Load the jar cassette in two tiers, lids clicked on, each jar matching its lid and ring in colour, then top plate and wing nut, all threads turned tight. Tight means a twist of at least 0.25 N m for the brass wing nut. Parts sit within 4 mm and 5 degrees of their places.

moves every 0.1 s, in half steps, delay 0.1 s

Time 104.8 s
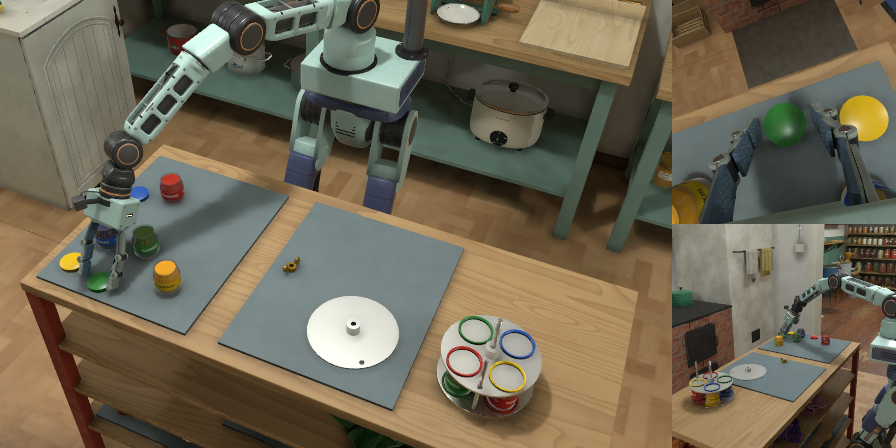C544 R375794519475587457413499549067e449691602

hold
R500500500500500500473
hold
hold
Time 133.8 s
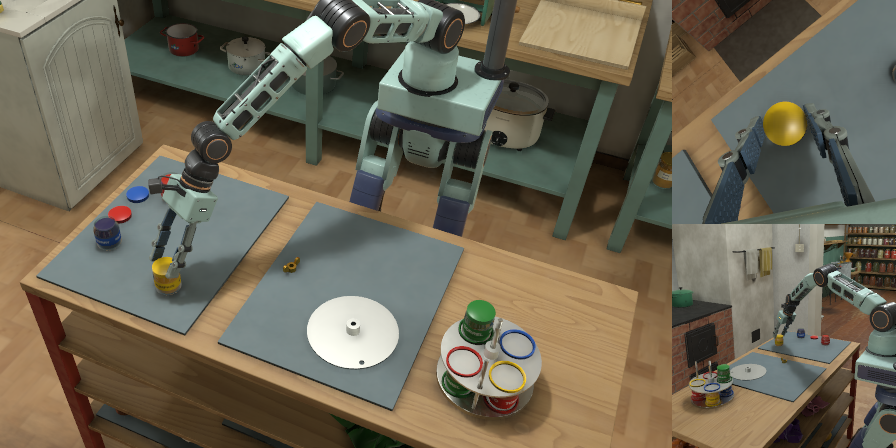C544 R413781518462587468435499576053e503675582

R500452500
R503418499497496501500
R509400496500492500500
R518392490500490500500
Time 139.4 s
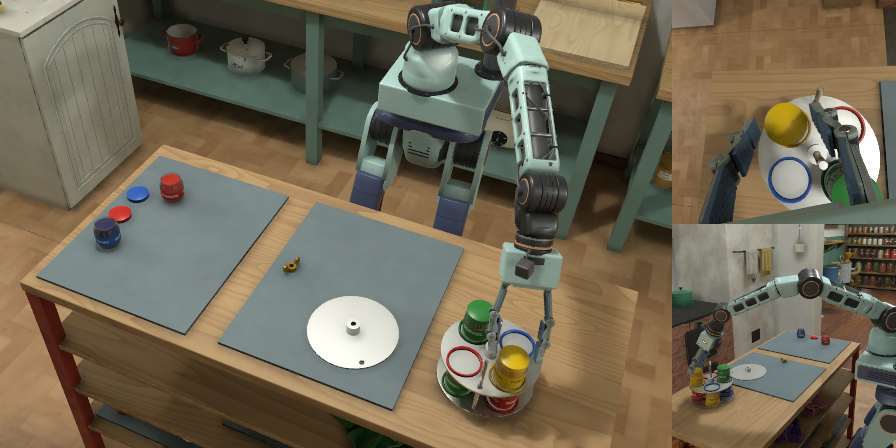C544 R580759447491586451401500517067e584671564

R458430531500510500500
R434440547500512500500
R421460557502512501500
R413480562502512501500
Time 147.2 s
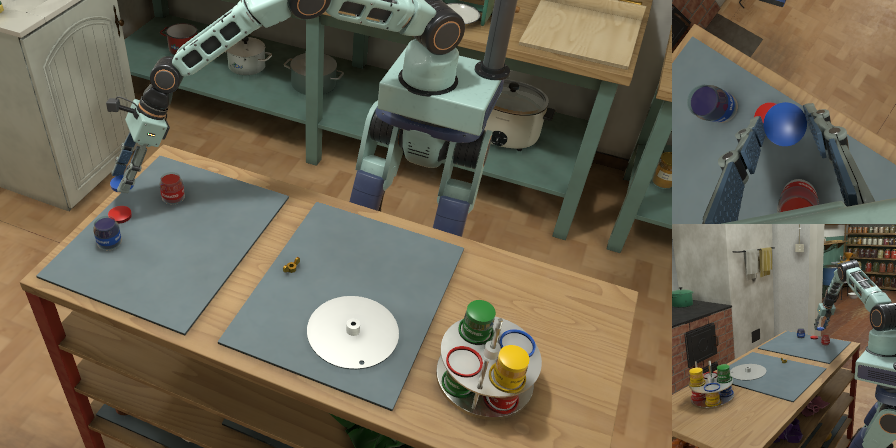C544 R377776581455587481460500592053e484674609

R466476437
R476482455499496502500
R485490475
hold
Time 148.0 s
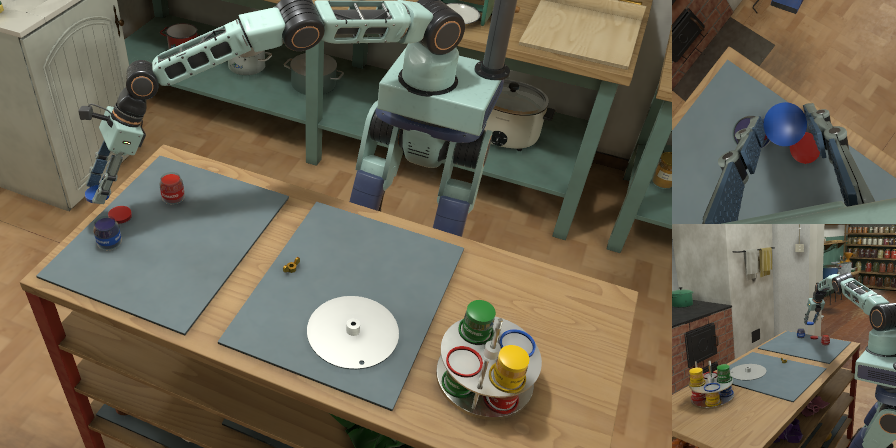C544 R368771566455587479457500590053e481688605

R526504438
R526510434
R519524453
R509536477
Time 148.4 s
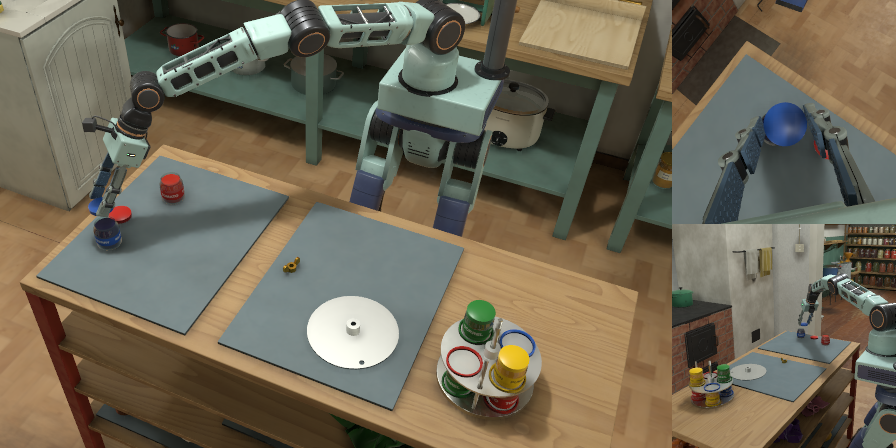C544 R373772554455587479457499590053e484689599

R502534492
R501522498
R502514501
R499510502500500500510
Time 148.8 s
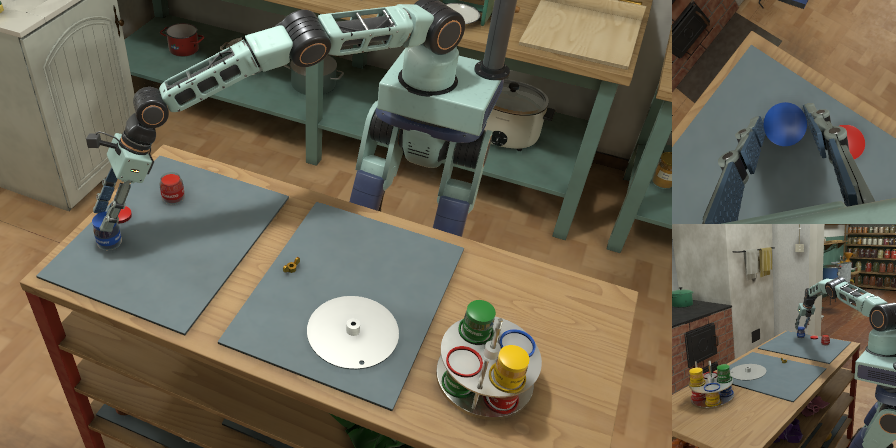C544 R375779551455587479456499590053e484693597

R500508500500500500509
hold
hold
R500496500
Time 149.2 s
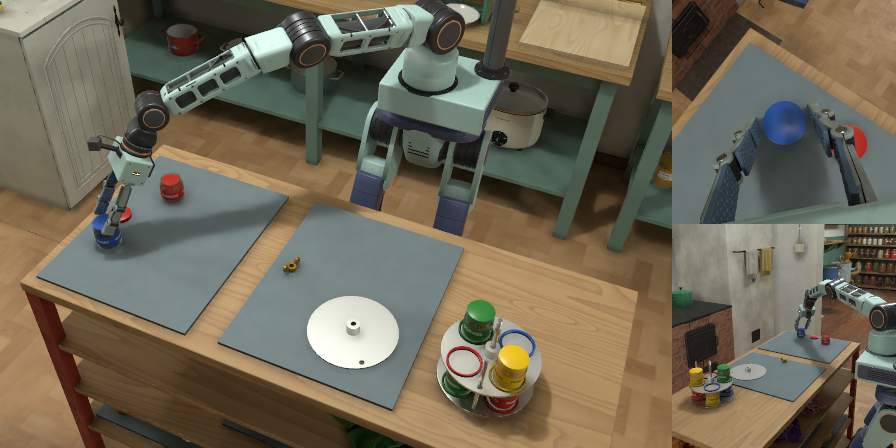C544 R375780551455587479456499590062e484694597

R497486501
R494476499
R494480499
R497494498
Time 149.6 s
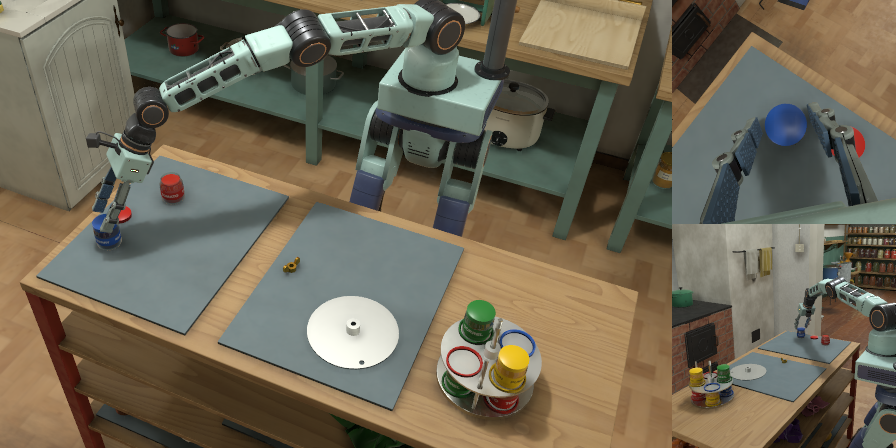C544 R374777551455587479456499590062e484693597

R497498498
hold
R500500500
R500502500500500500478
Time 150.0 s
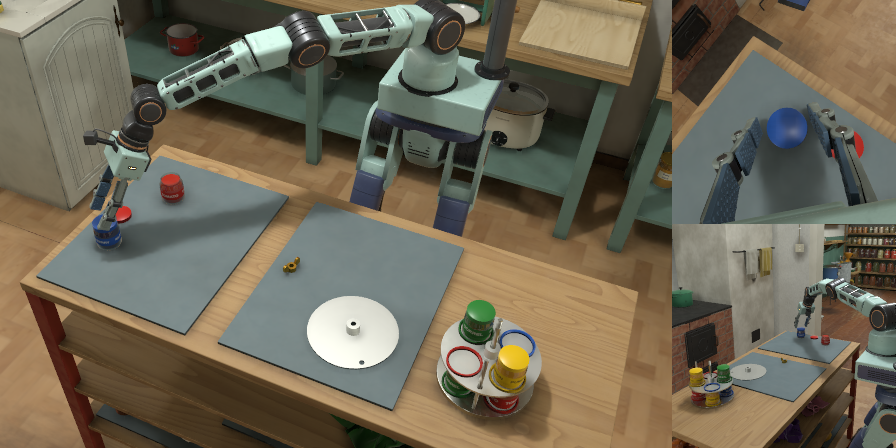C544 R373776551455587479456499590062e484694598

hold
hold
hold
hold
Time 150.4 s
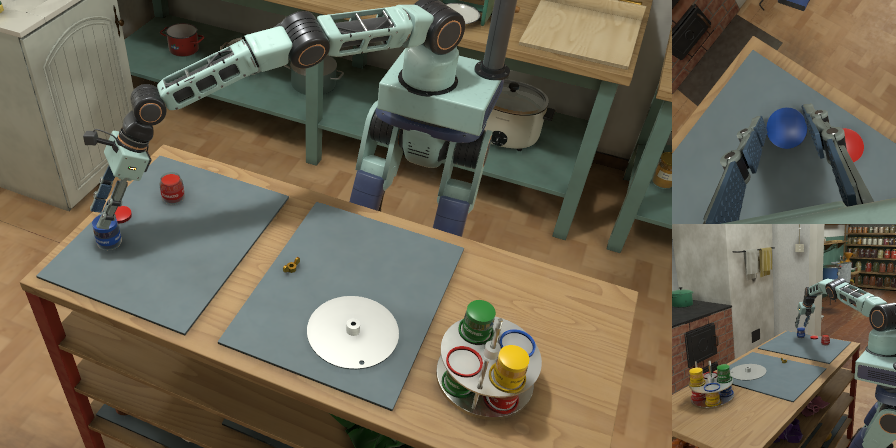C544 R373776551455587479456499590043e484694598

hold
hold
R500504500
R500508500
R500512500
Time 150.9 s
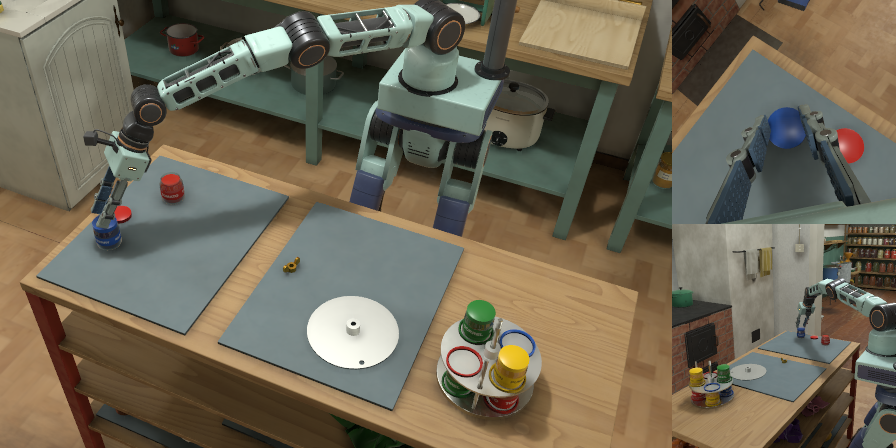C544 R373777551455587479456499590040e484695598

R502514501
R506528501
R510542503
R511546505
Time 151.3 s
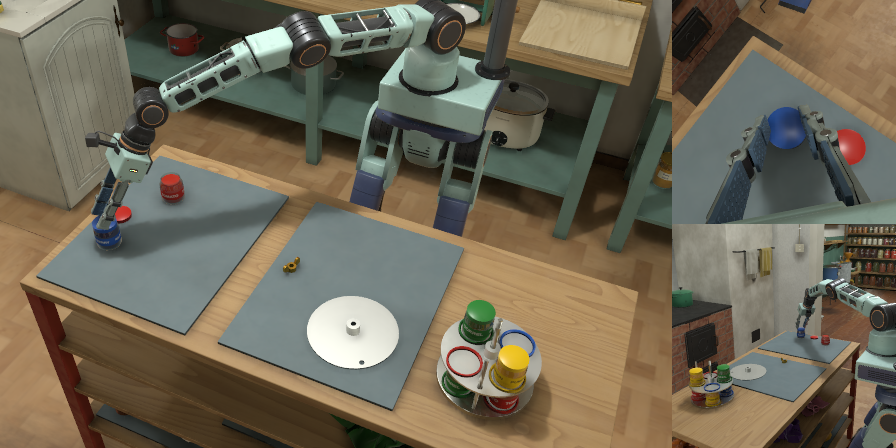C544 R373778551453586478456499590040e484695598

R509544505
hold
hold
R505518503
R502498501502500492524
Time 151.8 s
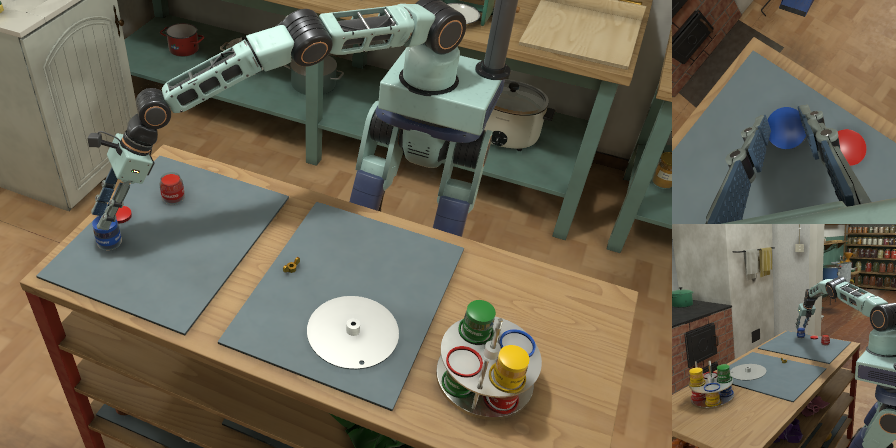C544 R373778551452585477456499590041e484693597

R500494500
R500494500501500498500
hold
R500500500
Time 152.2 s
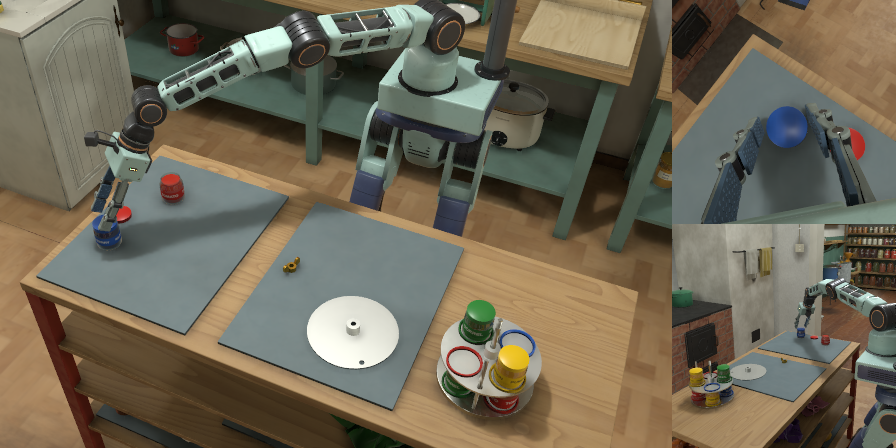C544 R374777551455587479456500590064e484694598

hold
R502502501
R503512502
R506520501
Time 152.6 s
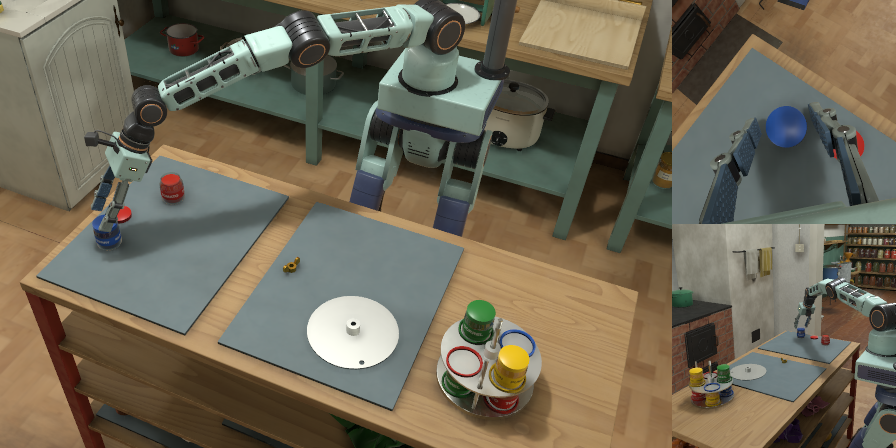C544 R374777551455587479456500590065e484694598

R504518500
R500508500
hold
hold
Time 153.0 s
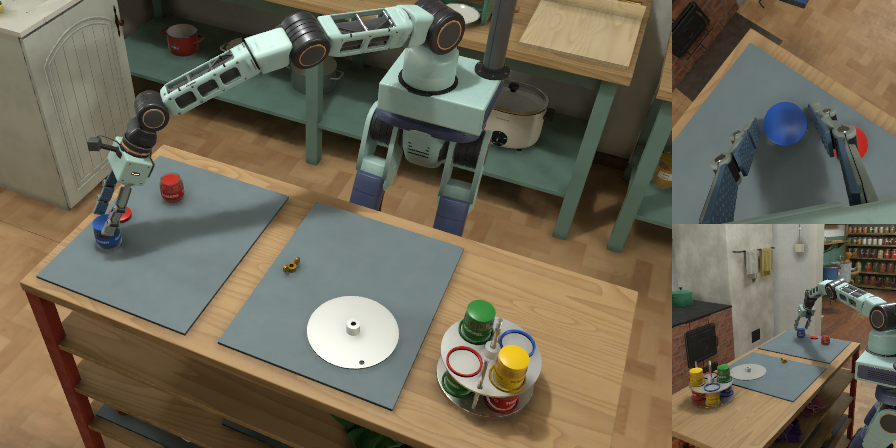C544 R374780551455587479456500590065e484695597

R500500500500500500475
hold
hold
hold
hold
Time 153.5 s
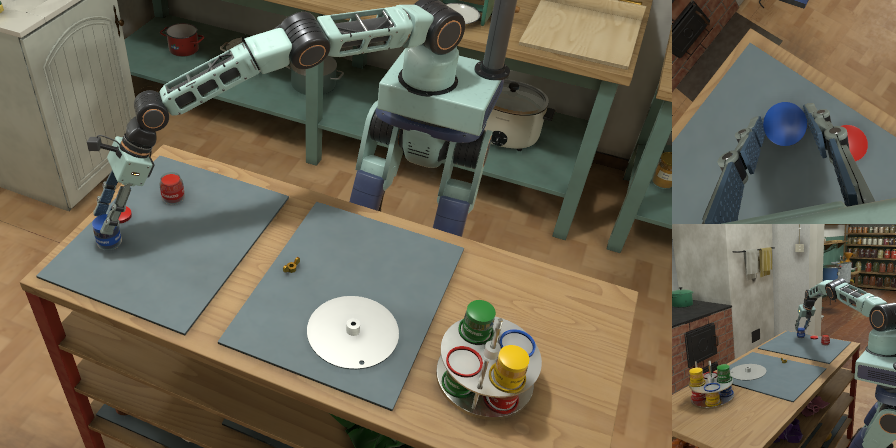C544 R374780551455587479456500590053e484695597

hold
R500498500
R500478500
R502452501
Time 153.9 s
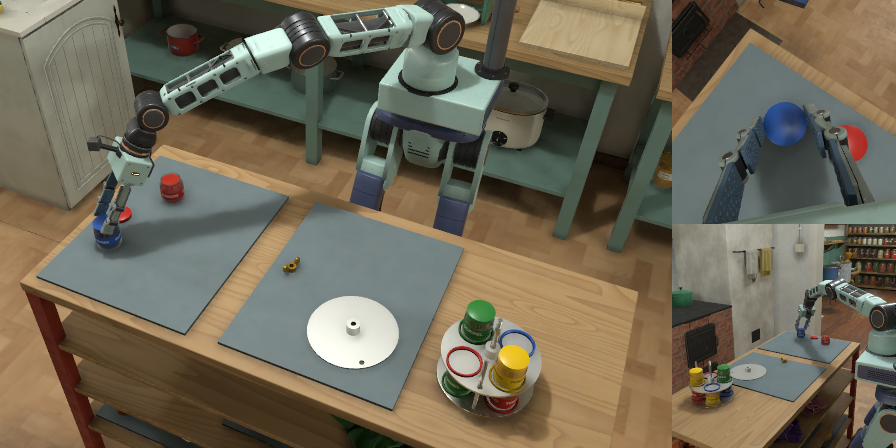C544 R374780551455587479456500590053e484695597

R508418498
R516400496500498500500
R530392490e535420489
R546398486500498500500
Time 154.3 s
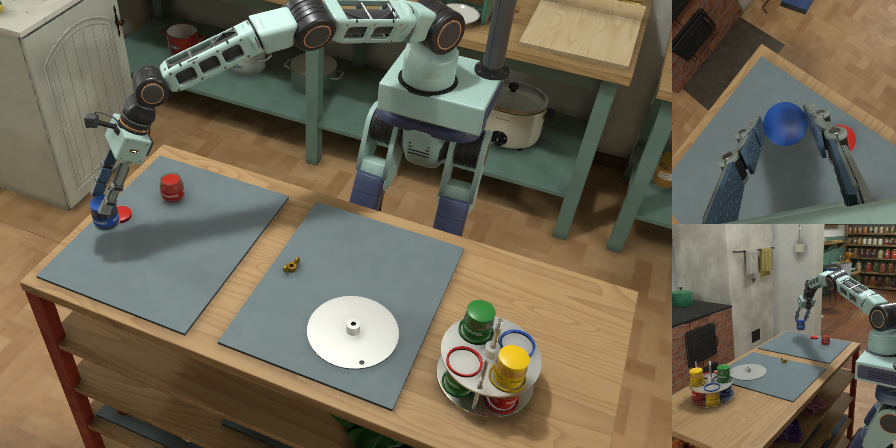C544 R377762551455587478456500590053e487684597

R565414478
R579430473500498500500
R593450470
R600468470501498498500
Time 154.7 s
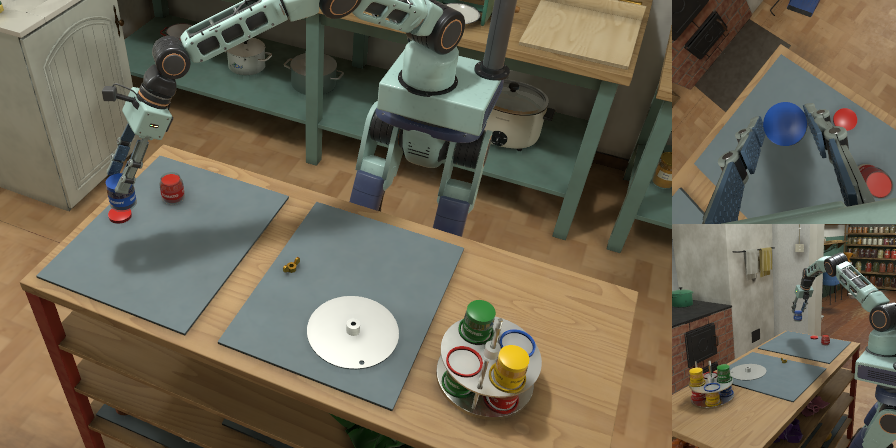C544 R391745546455586477454500589053e500663594

R604484467
R607492467501498498500
R607498467
R607498467501498498500
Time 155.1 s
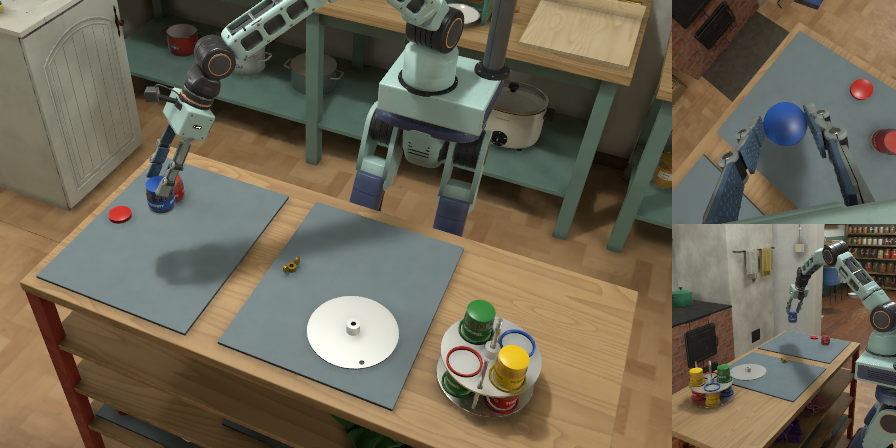C544 R414742539455586477453500588053e516649592

R607500467
R606500468501498498500
R607500467500496500500
R607498467
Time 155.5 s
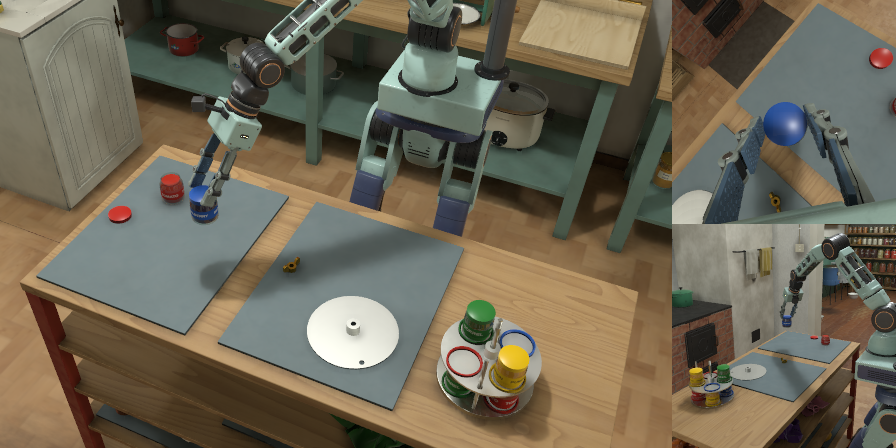C544 R437742531456586476452500588053e532641590

R607498467501498498500
R607500467501498498500e575488492
R606500468
R609500468500498500500
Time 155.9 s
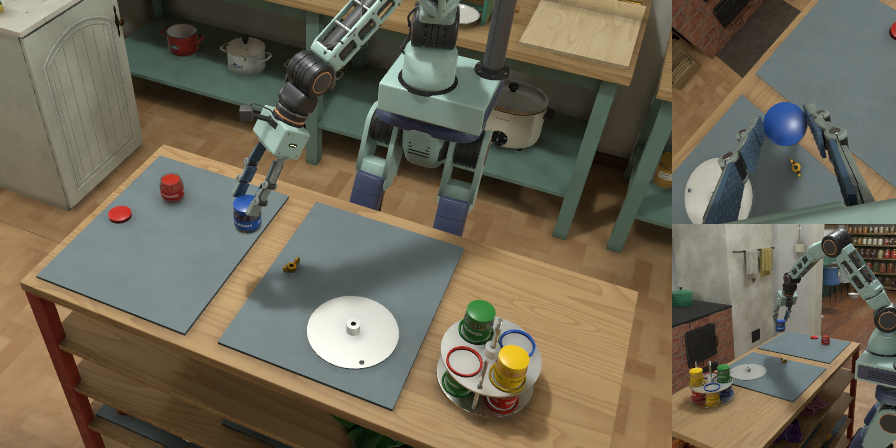C544 R461742524456586475450500587053e548637589

R606500468
R607500467501498498500
R607498467501498498500
R606500468500498500500
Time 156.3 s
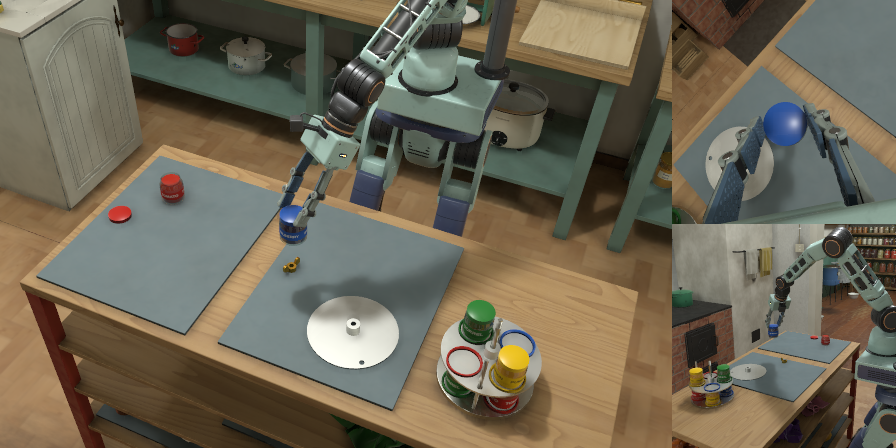C544 R484742517457586475449500586053e564636589

R607500467500498500500
R606500468500498500500
R607500467500498500500
R606498468500498500500
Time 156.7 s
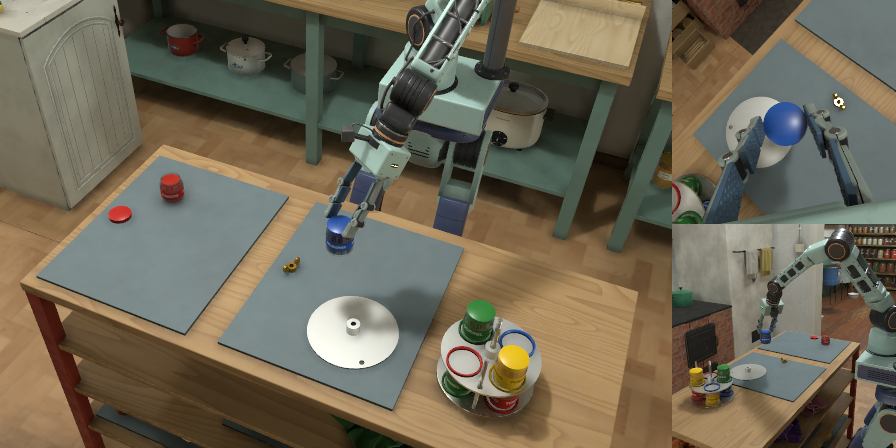C544 R507742510457586474448500585053e579637591

R607498467500496500500
R607500467
R604500467e556524504
R606500468501498498500e555526505
